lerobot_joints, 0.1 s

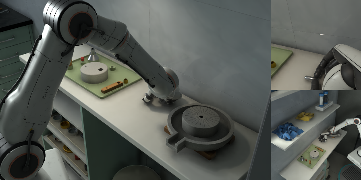R joints -13 26 112 76 38 -79, 604 315 -1, -21 53 -82, 93 36 0, 0, tips 25 52 154, 26 78 156, 9 62 92, -14 58 83, -30 58 75. Torso joints 452. Camera 92 -652 728, 35 77 -53, 91 -42 0
{"j1.pos": -13.2, "j2.pos": 26.1, "j3.pos": 112.3, "j4.pos": 76.0, "j5.pos": 38.0, "j6.pos": -79.0, "grip.pos": 0, "thumb_x.pos": 24.8, "thumb_y.pos": 51.9, "thumb_z.pos": 154.1, "index_x.pos": 26.1, "index_y.pos": 78.0, "index_z.pos": 156.1, "middle_x.pos": 9.3, "middle_y.pos": 61.6, "middle_z.pos": 92.2, "ring_x.pos": -13.7, "ring_y.pos": 58.1, "ring_z.pos": 83.0, "little_x.pos": -30.4, "little_y.pos": 58.3, "little_z.pos": 75.1, "t1.pos": 451.7}

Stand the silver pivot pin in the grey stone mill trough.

{"j1.pos": -13.2, "j2.pos": 26.0, "j3.pos": 112.3, "j4.pos": 76.0, "j5.pos": 38.0, "j6.pos": -78.8, "grip.pos": 0, "thumb_x.pos": 25.8, "thumb_y.pos": 56.9, "thumb_z.pos": 152.1, "index_x.pos": 27.1, "index_y.pos": 74.0, "index_z.pos": 154.1, "middle_x.pos": 9.3, "middle_y.pos": 63.6, "middle_z.pos": 90.2, "ring_x.pos": -14.7, "ring_y.pos": 59.1, "ring_z.pos": 80.0, "little_x.pos": -30.3, "little_y.pos": 59.0, "little_z.pos": 73.1, "t1.pos": 451.6}
